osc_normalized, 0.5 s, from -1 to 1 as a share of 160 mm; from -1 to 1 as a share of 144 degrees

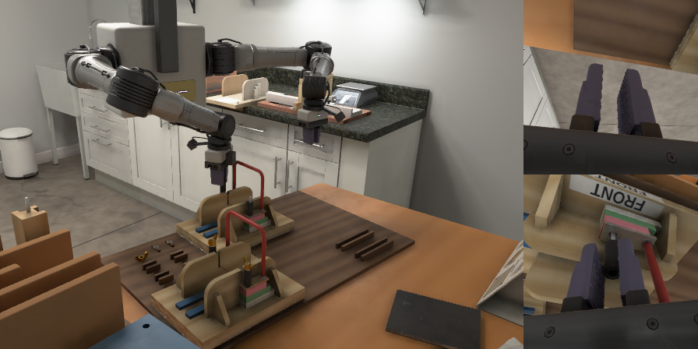R 333 45 164, -1 0 -100, -57 82 1, 16. L 378 375 251, 0 1 -100, 9 -100 -1, 18. Base. Camera 1475 -659 698, -74 56 -36, 60 80 3

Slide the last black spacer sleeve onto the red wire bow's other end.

[-0.005, -0.001, -0.126, 0.000, -0.002, 0.001, 0.75, 0.000, 0.000, 0.000, 0.000, 0.000, 0.000, 0.62, 0.000, 0.000, 0.000]
